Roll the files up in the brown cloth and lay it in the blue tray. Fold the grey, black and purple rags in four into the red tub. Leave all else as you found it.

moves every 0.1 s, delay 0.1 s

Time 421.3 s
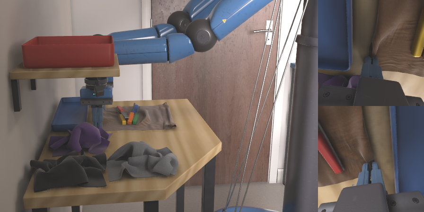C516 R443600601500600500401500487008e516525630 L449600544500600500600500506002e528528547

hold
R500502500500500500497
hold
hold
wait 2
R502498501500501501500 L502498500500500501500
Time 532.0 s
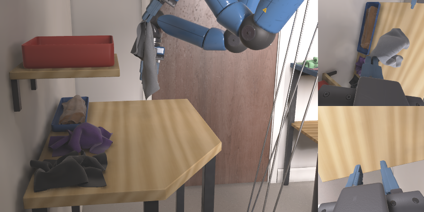C516 R486578623488598484402486487040e565536601 L486518570442581513581555517002e563523520

hold
hold
hold
hold
hold
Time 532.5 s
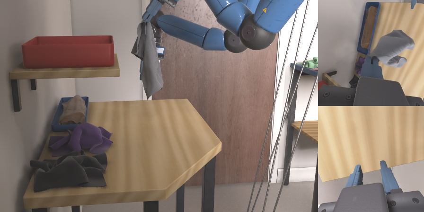C516 R486578623488598484402486487040e565536601 L486518570442581513581555517002e563523520

hold
hold
hold
hold
hold
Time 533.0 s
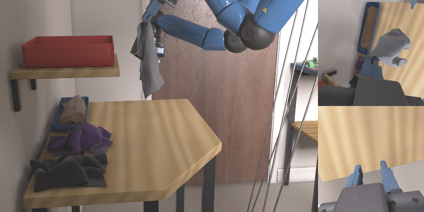C516 R486578623488598484402486487040e565536601 L486518570442581513581555517002e563523520

hold
hold
hold
hold
hold
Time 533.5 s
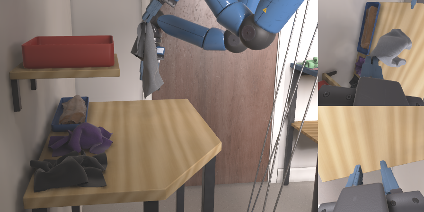C516 R486578623488598484402486487040e565536601 L486518570442581513582555517002e563523520

hold
hold
hold
hold
hold
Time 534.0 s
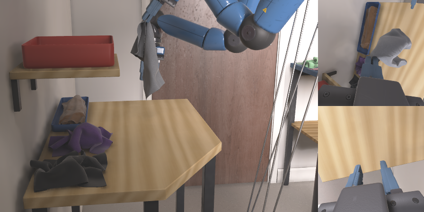C516 R486578623488598484402486487040e565536601 L486518570442581513581555517002e563523520

hold
hold
hold
hold
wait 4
L503507501499500498500
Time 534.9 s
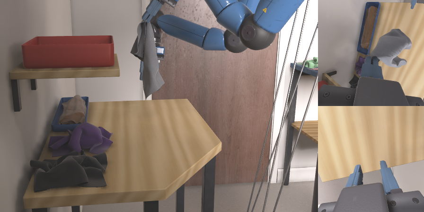C516 R486578623488598484402486487040e565536601 L486518570442581513582555517002e563523520

L505516503497499495500
L507525505496499493500
L509530504495499491500
L509533496496499491500
L508532488497500492500
